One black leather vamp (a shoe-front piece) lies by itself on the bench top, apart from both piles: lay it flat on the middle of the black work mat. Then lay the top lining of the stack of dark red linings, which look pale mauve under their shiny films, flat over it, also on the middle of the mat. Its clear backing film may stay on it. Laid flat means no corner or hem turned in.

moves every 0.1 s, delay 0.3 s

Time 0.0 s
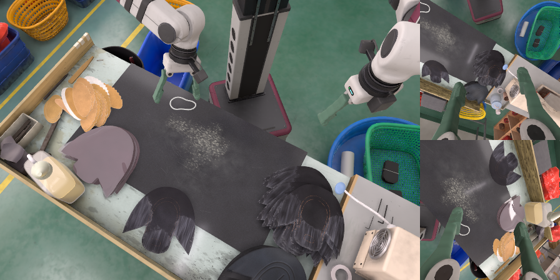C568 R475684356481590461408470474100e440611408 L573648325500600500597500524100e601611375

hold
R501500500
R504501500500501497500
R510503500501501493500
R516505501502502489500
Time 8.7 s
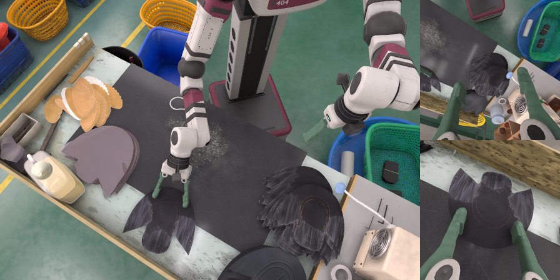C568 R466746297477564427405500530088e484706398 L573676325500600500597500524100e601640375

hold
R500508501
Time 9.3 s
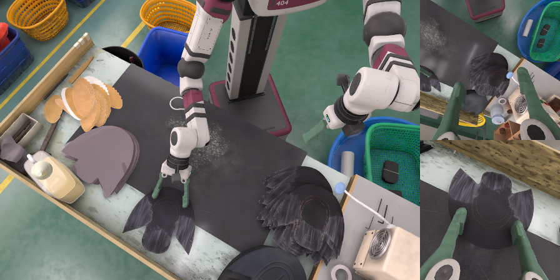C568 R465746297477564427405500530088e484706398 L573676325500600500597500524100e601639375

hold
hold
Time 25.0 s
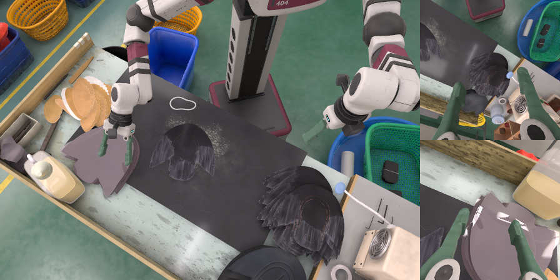C568 R419734329475569432406501535079e446679425 L573676325500600500597500524100e601640375

R498513500
R500505500
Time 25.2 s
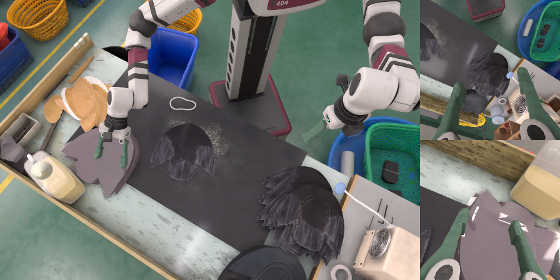C568 R416738328475568432406501535079e448682423 L573676325500600500597500524100e601640375

R500501501
hold
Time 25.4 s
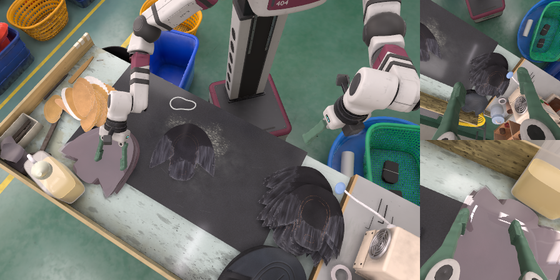C568 R415742328475568431406501535079e450685421 L573676325500600500597500524100e601640375

hold
hold
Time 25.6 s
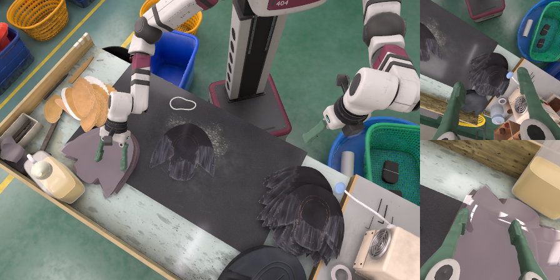C568 R415743328475568431406501535079e451686420 L573676325500600500597500524100e601640375

R500501500
R500504500
R500505500
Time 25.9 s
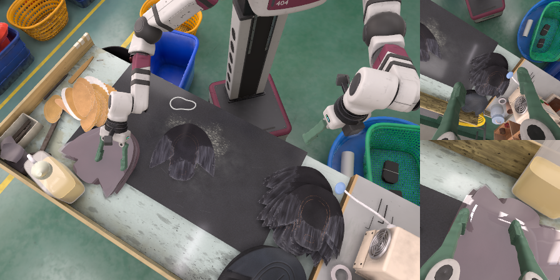C568 R415743328475568432406501535079e451686420 L573676325500600500597500524100e601640375

R500505500
R500506500
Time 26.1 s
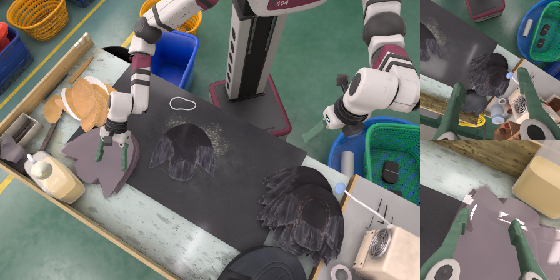C568 R415743328475568432406501535079e451686420 L573676325500600500597500524100e601640375

R500508500
R500500500
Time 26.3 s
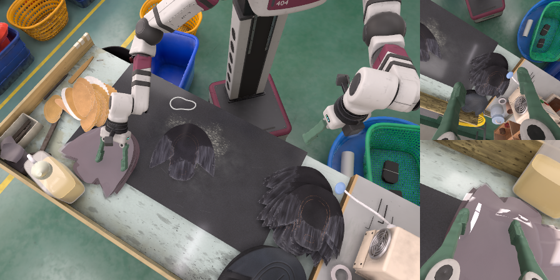C568 R415744328475568431406501535079e452687420 L573676325500600500597500524100e601640375

hold
hold
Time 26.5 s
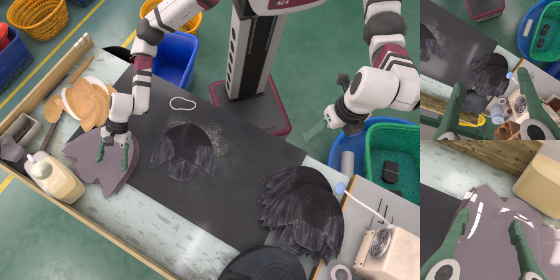C568 R415745328474568431406500535079e452687419 L573676325500600500597500524100e601639375

hold
hold
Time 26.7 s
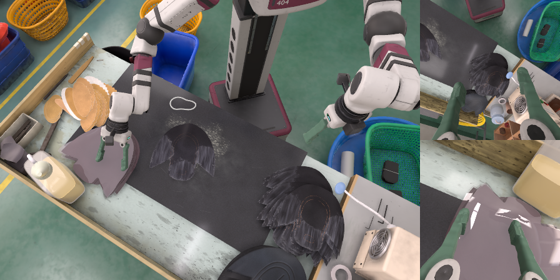C568 R415744328474568431406500535079e452687420 L573676325500600500597500524100e601640375

hold
R499507500
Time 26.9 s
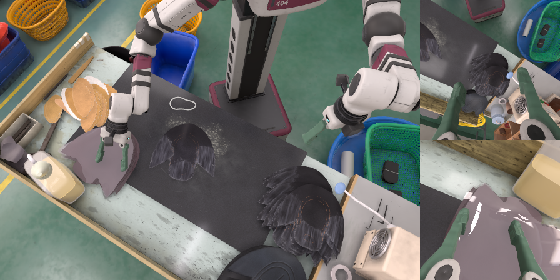C568 R415744328475568432406500535079e452687420 L573676325500600500597500524100e601640375

R500511500500500500490
R500511501500501500490
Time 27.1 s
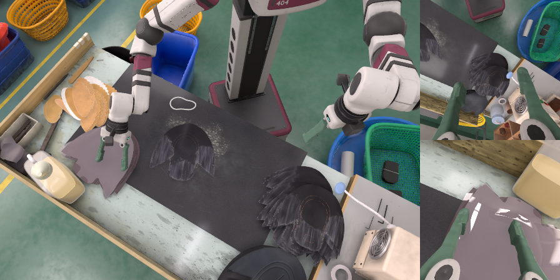C568 R415744328475568432406500535079e452687420 L573676325500600500597500524100e601640375

R499512500501501499490
hold
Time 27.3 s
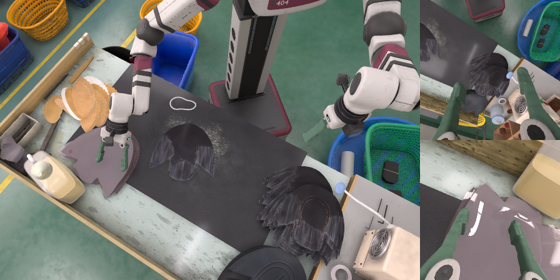C568 R415745328474568431406500535079e452687419 L573676325500600500597500524100e601640375

hold
R499512500501501499490
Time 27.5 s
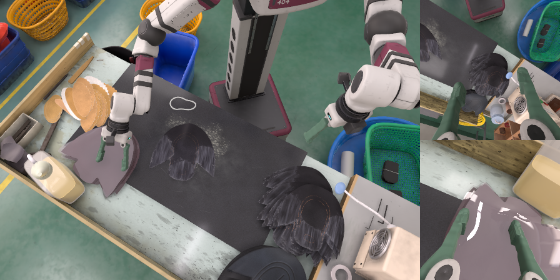C568 R415745328474567431406500535079e453688419 L573676326500600500597501524100e601640375

R498512501501501499490 L497501497
R497512501502501498490
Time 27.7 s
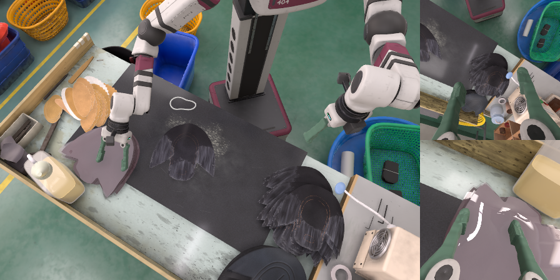C568 R415745328474567431406500535076e453688419 L573676326500600500597500524100e601640375

R497512501502501498490
R498512500502500499490
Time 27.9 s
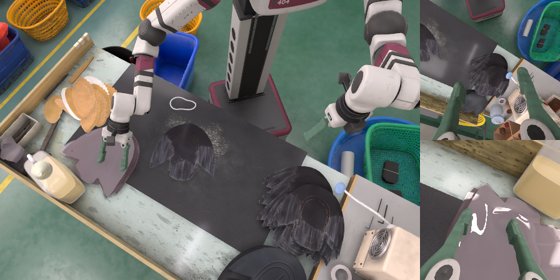C568 R415745328474567430406500535068e453689419 L574676326500600500597501524100e601640375

R498512500502500499490
R497512501502501499490
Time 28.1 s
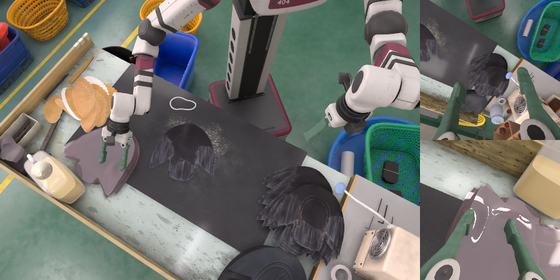C568 R415744328474567431406500535059e453688419 L574676326500600500597501524100e601640375

R497512502501501499490
R497512502501501499490 L497501497
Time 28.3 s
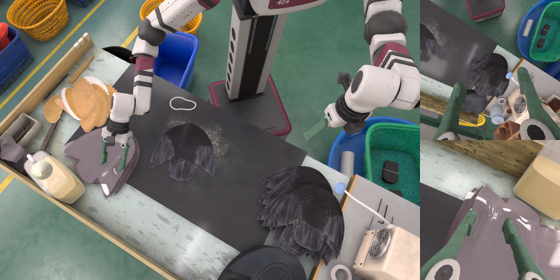C568 R416744328474567430406500534050e453688419 L573676326500600500597500524100e601640375

R497512502502501499490
R497512501502501499490
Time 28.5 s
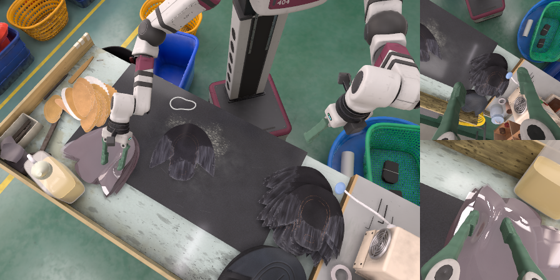C568 R416744327474567430406500534042e453688419 L574676326500600500597501524100e601640375

R497512501502501499490
R498512501502501499490
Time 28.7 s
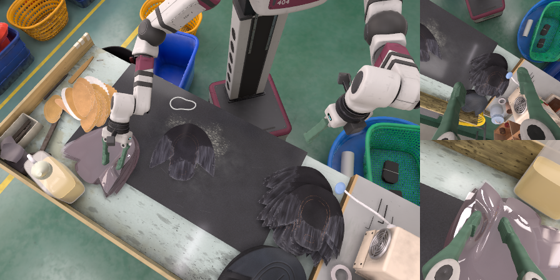C568 R415744328474567430406500534033e453688419 L574676326500600500597500524100e601639375

R498512501502501498490
R498511502502501498491
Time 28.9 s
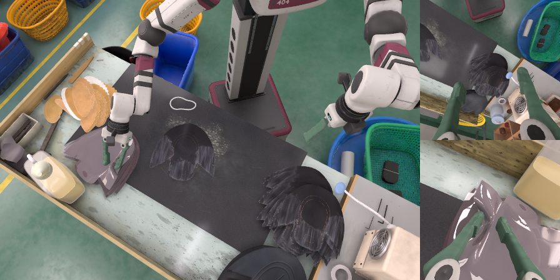C568 R415745328474567430406500535025e453688419 L574676326500600500597500524100e601639375

R498511502502501499493
hold
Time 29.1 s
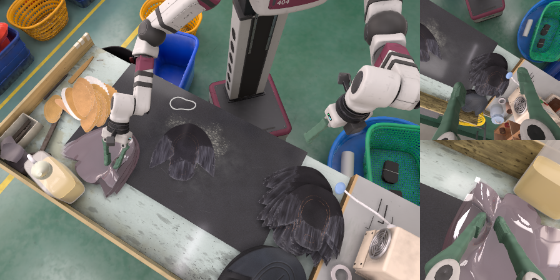C568 R415745328474567430406500535016e453689419 L574676326500600500597500524100e601639375

R498510502501501499500
L497501498
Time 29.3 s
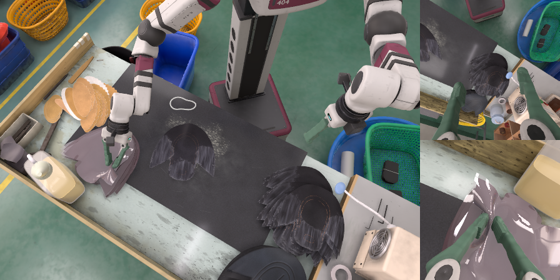C568 R415745328474567431406500535007e453688419 L573676325500600500597500524100e601640375

hold
hold
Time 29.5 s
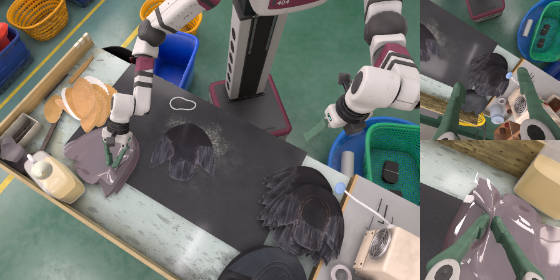C568 R415745328474567431406500535005e453688419 L574676325500600500597500524100e601640375

hold
hold
hold
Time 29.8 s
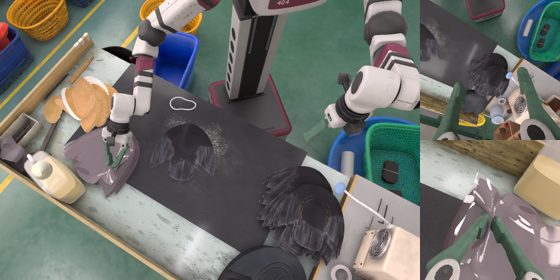C568 R415745328474567430406500535005e453689419 L573676325500600500597500524100e601640375

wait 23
R502499503
R507488504
R512476502
R518470504500499500500
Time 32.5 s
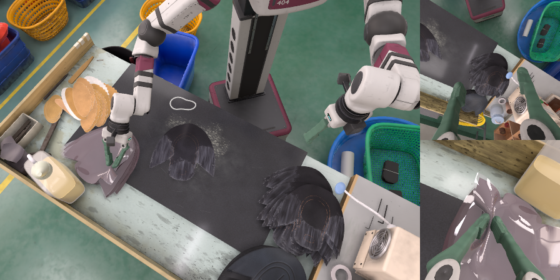C568 R415745328474567430406500535005e453689419 L573676325500600500597500524100e601640375

R530477507500496500500
R540488508500494500500
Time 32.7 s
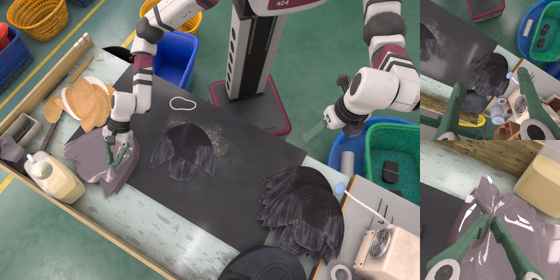C568 R417743328474568431407500536004e451687422 L573676325500600500597500524100e601640375

R544497508499493500500
R545501508499492500500
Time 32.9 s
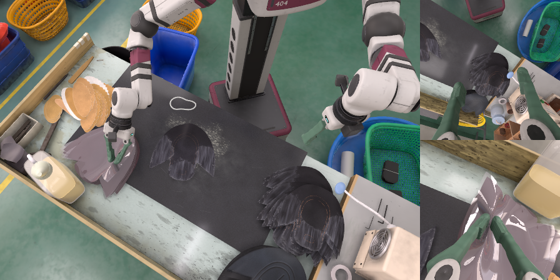C568 R420736329474568431406500535004e448682425 L572676325500600500597500524100e601639375

R545501508500492499500
R546501509500492499500
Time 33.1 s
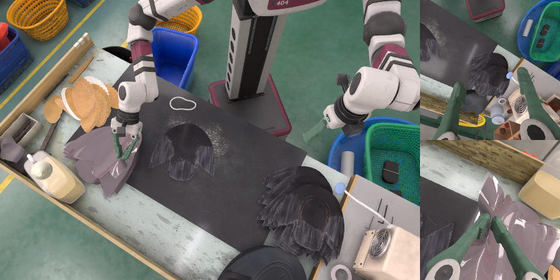C568 R429733331477568430405500531004e447681429 L573676325500600500597500524100e601639375

R547500509499492500500
R545500509499492500500
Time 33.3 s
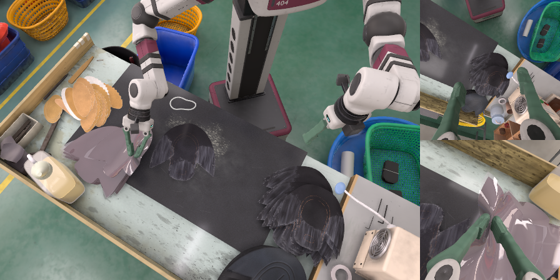C568 R439733333481567429403500526004e449684432 L573676325500600500597500524100e601639375

R537501507500493500500
R528501505500495500500
